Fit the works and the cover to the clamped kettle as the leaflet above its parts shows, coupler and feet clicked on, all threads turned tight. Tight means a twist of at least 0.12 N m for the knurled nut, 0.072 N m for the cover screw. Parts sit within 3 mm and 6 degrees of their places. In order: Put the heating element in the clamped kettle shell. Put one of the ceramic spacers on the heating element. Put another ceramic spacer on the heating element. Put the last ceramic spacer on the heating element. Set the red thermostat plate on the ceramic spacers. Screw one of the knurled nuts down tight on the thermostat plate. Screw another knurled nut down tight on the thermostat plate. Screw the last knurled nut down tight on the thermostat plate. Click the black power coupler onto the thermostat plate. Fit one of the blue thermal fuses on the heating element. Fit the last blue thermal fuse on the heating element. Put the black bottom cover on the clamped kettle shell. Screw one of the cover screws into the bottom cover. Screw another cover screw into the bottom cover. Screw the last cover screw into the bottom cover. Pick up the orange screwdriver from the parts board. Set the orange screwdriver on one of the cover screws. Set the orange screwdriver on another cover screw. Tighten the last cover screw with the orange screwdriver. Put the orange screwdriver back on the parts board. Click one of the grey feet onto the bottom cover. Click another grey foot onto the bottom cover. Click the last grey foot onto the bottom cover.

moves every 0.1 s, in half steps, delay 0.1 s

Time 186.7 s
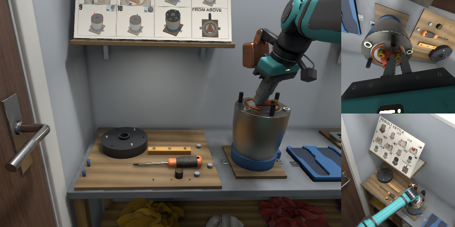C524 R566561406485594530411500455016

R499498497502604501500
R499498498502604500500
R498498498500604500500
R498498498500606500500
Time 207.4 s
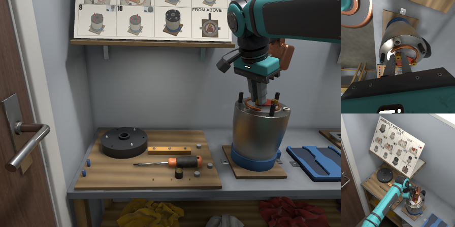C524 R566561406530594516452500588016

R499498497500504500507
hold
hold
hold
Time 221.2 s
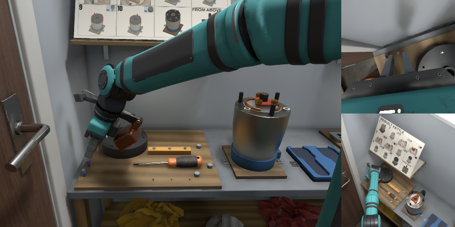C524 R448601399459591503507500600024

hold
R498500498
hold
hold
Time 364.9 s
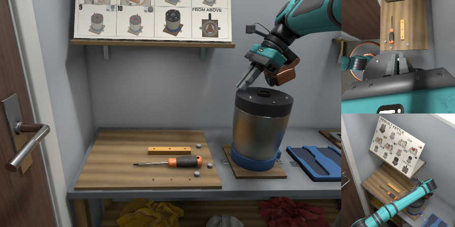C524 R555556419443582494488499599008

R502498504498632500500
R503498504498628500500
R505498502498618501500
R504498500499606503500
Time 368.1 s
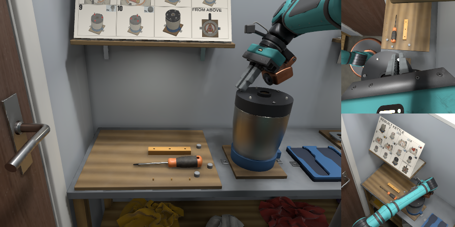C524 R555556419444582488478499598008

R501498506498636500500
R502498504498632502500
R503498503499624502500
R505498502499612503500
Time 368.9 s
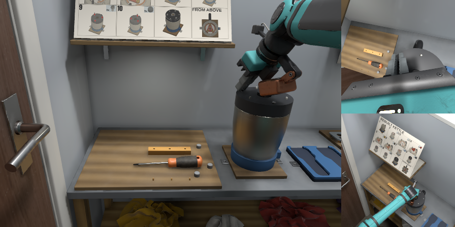C524 R556556421477582552590499543008

R500498496499526502500
hold
hold
R499498496499500502500
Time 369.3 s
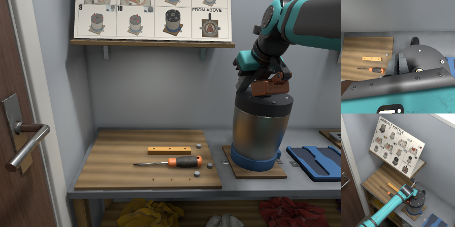C524 R556556422485582556596499528008

hold
hold
R499498496498500501510
R499498496498500501507
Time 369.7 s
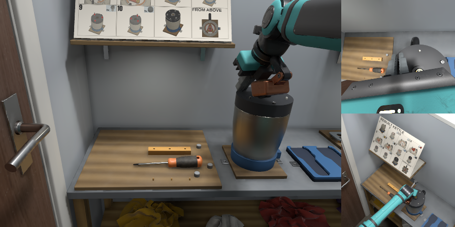C524 R556556421484582556596500528008

R499496496500498500500
R499498498500478500500
R497498497500450500500
R495500496500428500500
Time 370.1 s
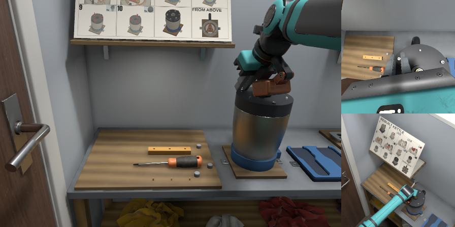C524 R556556421481582554594500534015

R494500498500410500500
R494498494500400500500
R495498494500388500500
R496498493500380500500
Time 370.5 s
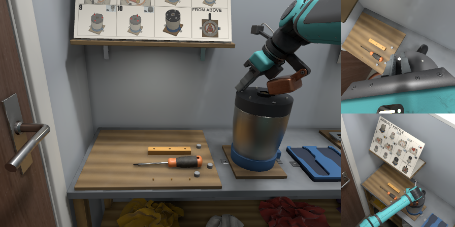C524 R555556420457582538566500575015

R497498492500374500500
R497498490498370501500
R499498490498368501500
R501498488498368502500
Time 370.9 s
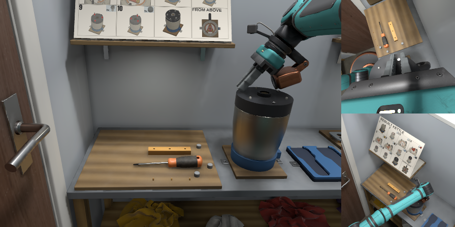C524 R555556419443582500500500600015

R501498490498378502500
R503498490498398499500
R501498494500426500485
R501498496500458500500
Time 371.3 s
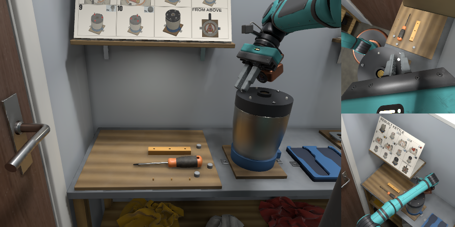C524 R555556418455582465438500578015

hold
hold
R499498499500524500500
R497498503500568500500
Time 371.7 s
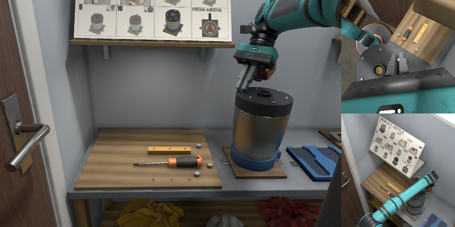C524 R555556418460582459428500570008

R496498504500608500500
R498498506500630500500
R499498506498636499500
R500498506498636499500
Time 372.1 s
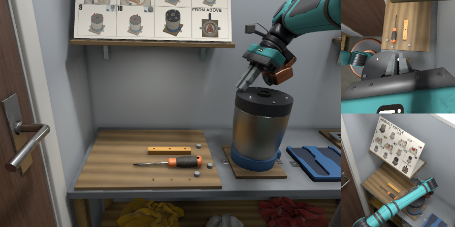C524 R555556419443582488478499598008

R501498506498634500500
R502498504498632500500
R505498503498624501500
R505498502498612501500
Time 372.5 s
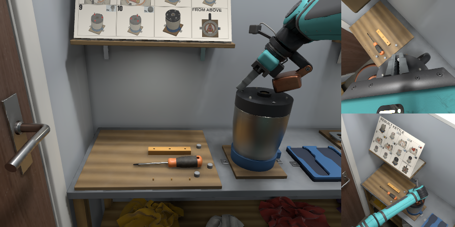C524 R555556421452582531553499585008

R504498499497600502500
R504498499497588503500
R502498497499568504500
R502496496501548503510
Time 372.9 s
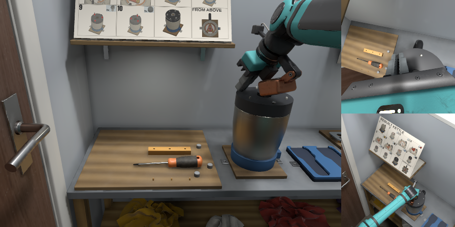C524 R556556421477582552590499543008

R500496496499526502507
hold
R499498498499502502500
R499500498499490502500
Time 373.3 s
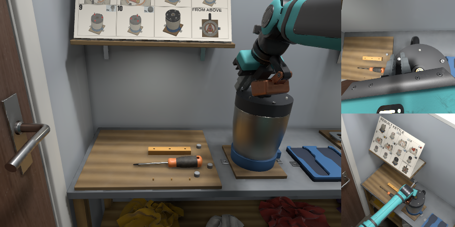C524 R556556421485582555596499528015

R499500498500464500500
R497500497500438500500
R494500498500418500500
R493500497500404500500
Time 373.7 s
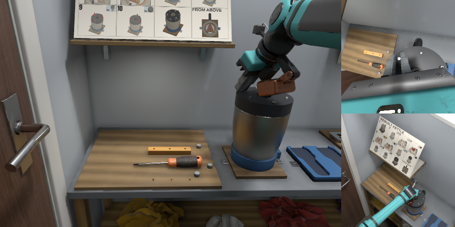C524 R556556421473582550588500548015

R494498494500394500500
R495496493500382500500
R498498491500376500500
R497498492500372500500
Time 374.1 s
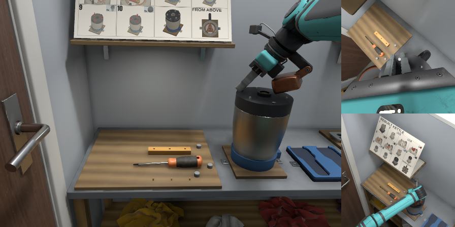C524 R555556420449582526545500589015

R498498490499370503500
R500498490498368500500
R502498488498372500500
R502498490498388500500
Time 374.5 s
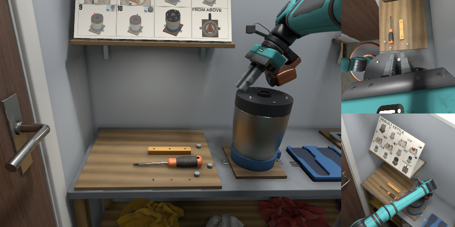C524 R555556419445582485472499596015

R501498492497410501485
R501498494499442502500
hold
R500498497
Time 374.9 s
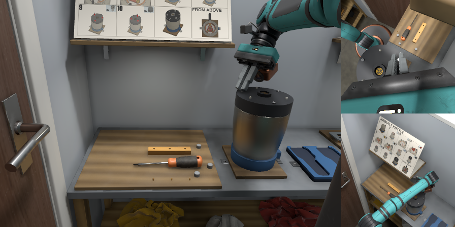C524 R555556418459582460430500571008

R499498499500506500500
R497498500500544500500
R497498503501588499500
R496498504501620499500
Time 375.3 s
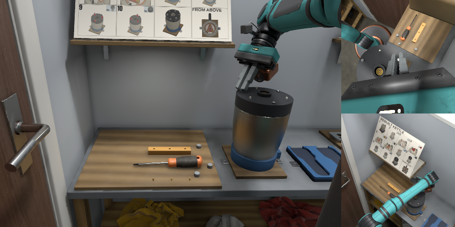C524 R555556418455582464437500578008

R498498506500634500500
R499498506498636499500
R501498506498636500500
R502498504498632500500
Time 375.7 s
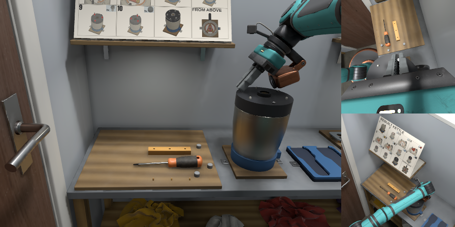C524 R555556420443582506508499600008

R503498504498628502500
R505498502499618503500
R504498500498606504500
R504498499497594503500
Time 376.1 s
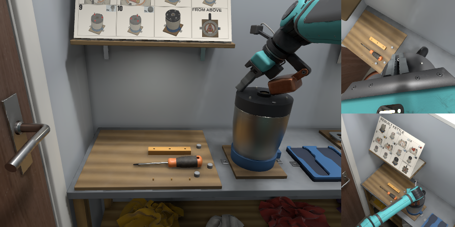C524 R555556421461582542572498569008

R504498498497578503500
R502498497499558502500
R500496496499536502500
hold
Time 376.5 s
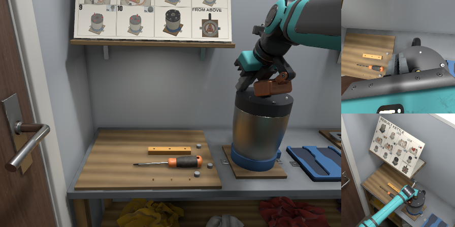C524 R556556422482582555595499532008

hold
hold
hold
R499496496499500502510
R499496496499500502507
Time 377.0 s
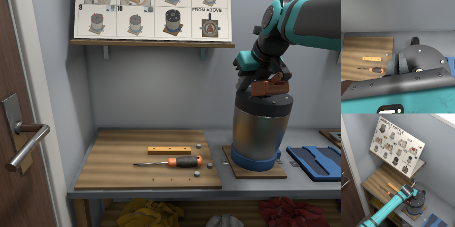C524 R556556422484582555596499528008

hold
hold
R499500498500490500500
R497500497500464500500
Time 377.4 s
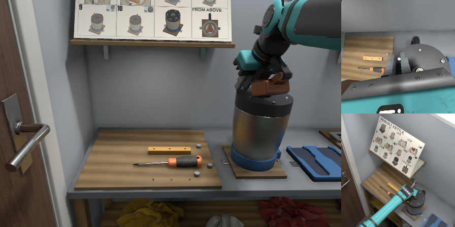C524 R556556421484582555596500528015

R495500496500438500500
R495500496500418500500
R495498496500404500500
R494498494500394500500
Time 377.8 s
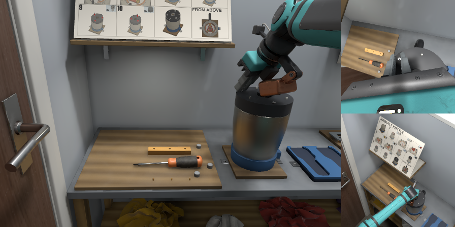C524 R556556421469582548585500553015

R495498493500384500500
R496498493500376500500
R497498492500372500500
R498498490500370500500
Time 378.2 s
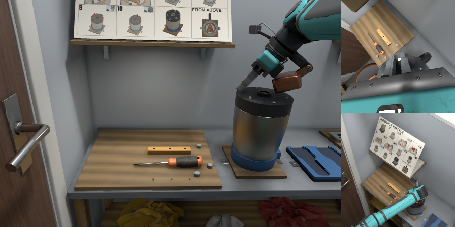C524 R555556420447582521537500593015

R500498490498368500500
R502498488498372502500
R503498492498386502500
R503498493499410502485
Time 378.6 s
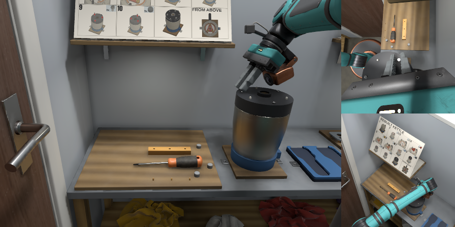C524 R555556419447582480464500593015

R501496494500442500500
hold
hold
R499498499500506500500
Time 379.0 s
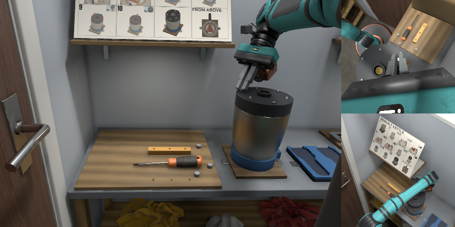C524 R556556418459582459429500570008

R496498499500546500500
R496498501500588500500
R494498503500622500500
R497498505498634499500
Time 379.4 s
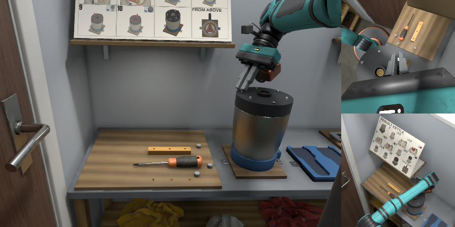C524 R555556418452582468444499583008

R498498505498636499500
R499498506498636500500
R500498504498634502500
R503498504498630502500
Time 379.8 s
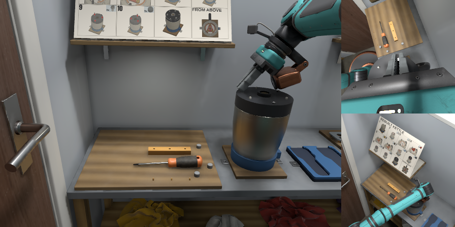C524 R555556420444582511517498599008

R503498503497618503500
R503498501498606504500
R503496500498594504500
R501496498500578503500
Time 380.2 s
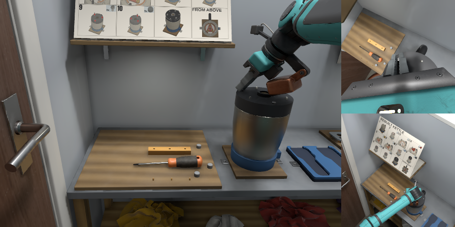C524 R556557421464582544577499564008

R501496498501560503510
R499496497501536503507
R499496497499516502500
R499498497499482502500
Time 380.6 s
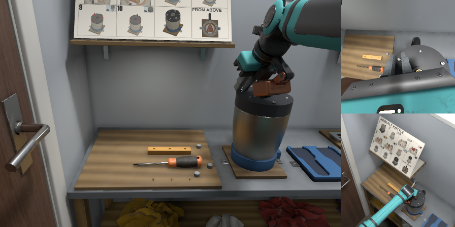C524 R556556421483582555595499530016

R497500497500452500500
R497500497500426500500
R494500498500410500500
R495498497499398502500
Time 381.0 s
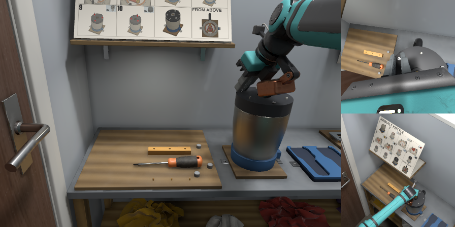C524 R556556421473582550588500548015

R495498494499388502500
R496498493500380500500
R496498491500374500500
R497498490500370500500
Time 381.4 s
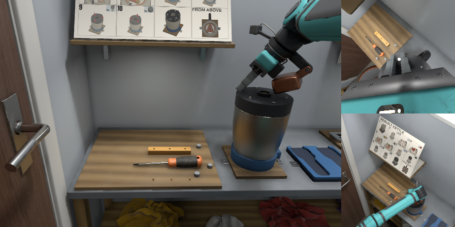C524 R555556420449582525545500590015

R499498488498370501500
R501498488498370500500
R501498490498380502500
R502498492499396502500
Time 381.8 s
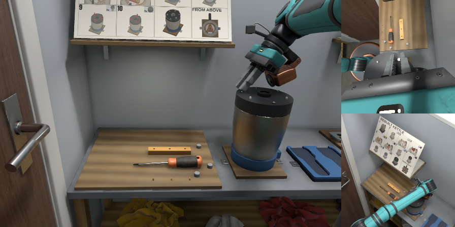C524 R555556419445582485473500596015

R503498495499426502485
R502498494500458500500
hold
hold
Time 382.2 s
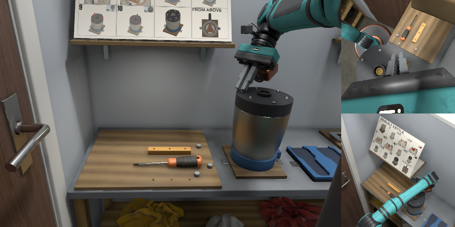C524 R555556418458582460430500572008

R499498499500522500500
R496498501500566500500
R496498504500606500500
R496498505500628500500
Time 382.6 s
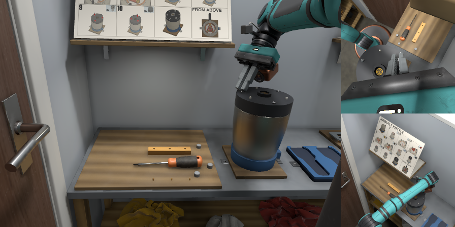C524 R555556418455582464437500578008

R499498506498634499500
R500498506498636499500
R501498506496636500500
R502498504498632500500
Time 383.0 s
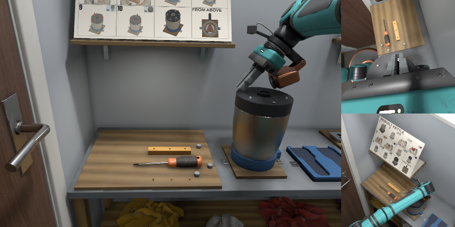C524 R555556420443582505507499600008

R503498503496624501500
R504498500499610503500
R504498499498600504500
R504496498500586503500
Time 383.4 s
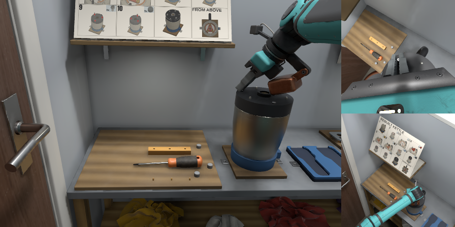C524 R555557421461582542572499569008

R502496497499568502500
R502496496499546502500
R500496496499526502500
hold
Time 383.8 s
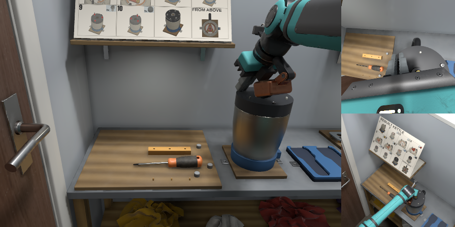C524 R556557421482582555594499533008

hold
hold
hold
R499496496499500502510
R499496496499500502507
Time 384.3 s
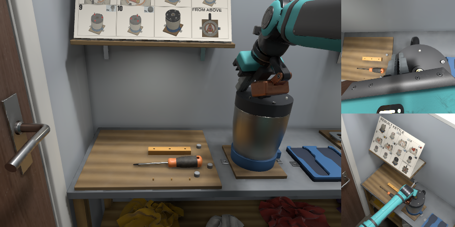C524 R556557422485582556596499528008

hold
hold
R498500499498490499500
R497500497498464499500
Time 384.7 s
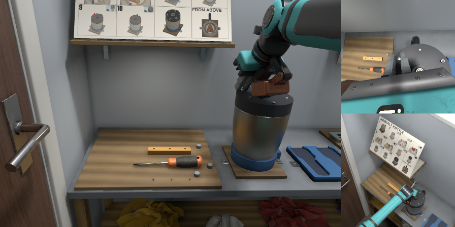C524 R556556421484582555596500528015

R495500496500438500500
R495500496500418500500
R495498496500404500500
R494498494500394500500
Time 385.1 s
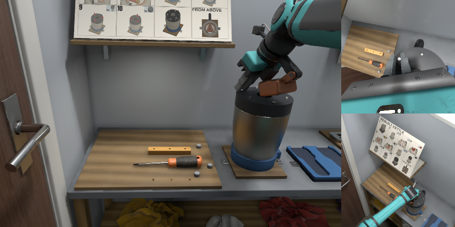C524 R556557421470582548585500553015

R495498493500382500500
R496498493501376502500
R498498492500372500500
R498498490498370501500
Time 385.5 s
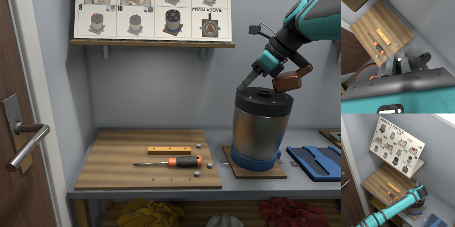C524 R555557420447582521536500593015

R500498488498370500500
R502498488498372502500
R504498491498388502500
R503498493500408500485
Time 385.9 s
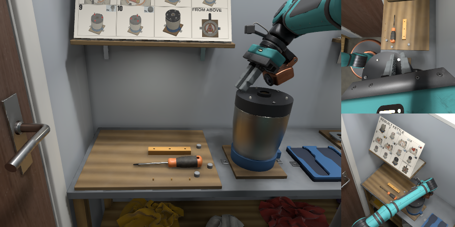C524 R555556419447582480464500593015

R500498496500442500500
hold
R500498497
hold
